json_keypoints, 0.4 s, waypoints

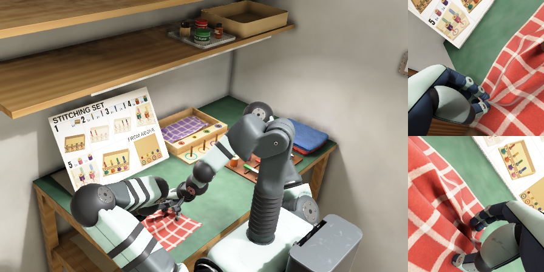R 457 -93 13, 0 0 -100, 100 -2 0, 48, tips 13 9 104, 20 69 105, 6 69 105, -8 34 56. L 450 88 57, 0 0 -100, -100 1 0, 0, tips 13 -34 103, 20 -44 105, 4 -42 104, -8 -36 47. Base. Camera -318 664 976, 56 -65 -51, -72 -69 7
{"right": {"points": [456.5, -93.0, 133.4, 422.7, -92.3, 13.4, 490.3, -93.8, 13.4], "thumb": [12.6, 9.2, 104.4], "index": [19.9, 69.3, 105.2], "middle": [5.7, 69.3, 105.3], "ring": [-8.4, 33.8, 55.7]}, "left": {"points": [450.6, 87.3, 177.1, 440.4, 87.8, 57.1, 460.4, 87.6, 57.1], "thumb": [13.2, -33.8, 103.3], "index": [19.8, -43.9, 105.3], "middle": [4.3, -42.5, 104.2], "ring": [-8.3, -35.9, 47.0]}, "base": [0.0, 0.0, 0.000]}

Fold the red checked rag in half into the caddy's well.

{"right": {"points": [456.4, -93.1, 133.6, 428.1, -92.5, 13.5, 485.0, -94.0, 13.6], "thumb": [12.6, 15.1, 104.4], "index": [19.9, 64.1, 105.2], "middle": [5.7, 64.4, 105.3], "ring": [-8.5, 33.6, 55.1]}, "left": {"points": [450.4, 87.3, 177.2, 440.3, 87.8, 57.3, 460.3, 87.6, 57.2], "thumb": [13.9, -42.8, 99.8], "index": [18.5, -38.5, 102.7], "middle": [4.3, -38.4, 102.0], "ring": [-8.2, -36.0, 46.9]}, "base": [0.1, -0.2, 0.000]}
